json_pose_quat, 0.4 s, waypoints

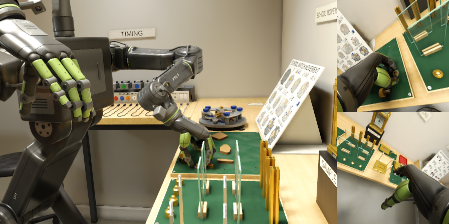R 350 -458 254, 0 0 -100, 100 0 0, 96, tips 15 -12 123, 21 106 124, 4 106 125, -13 107 122, -28 104 102. L 453 -45 18, 5 2 -100, -93 -35 -6, 21, tips 15 -29 125, 23 -65 125, 6 -65 125, -10 -40 67, -21 -39 60. Base. Camera 683 -835 344, -36 91 -21, 93 35 -5
{"right": {"position": [0.350, -0.458, 0.254], "rotation": [0.001, -0.707, -0.707, 0.000], "gripper": 0.096, "thumb": [0.015, -0.012, 0.123], "index": [0.021, 0.106, 0.124], "middle": [0.004, 0.106, 0.125], "ring": [-0.013, 0.107, 0.122], "little": [-0.028, 0.104, 0.102]}, "left": {"position": [0.453, -0.045, 0.018], "rotation": [0.023, -0.822, 0.568, -0.017], "gripper": 0.021, "thumb": [0.015, -0.029, 0.125], "index": [0.023, -0.065, 0.125], "middle": [0.006, -0.065, 0.125], "ring": [-0.010, -0.040, 0.067], "little": [-0.021, -0.039, 0.060]}, "base": [0.000, 0.000, 0.000]}

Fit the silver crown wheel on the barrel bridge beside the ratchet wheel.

{"left": {"gripper": 0.006, "thumb": [0.015, -0.038, 0.125], "index": [0.023, -0.058, 0.125], "middle": [0.006, -0.056, 0.125], "little": [-0.021, -0.039, 0.059]}}
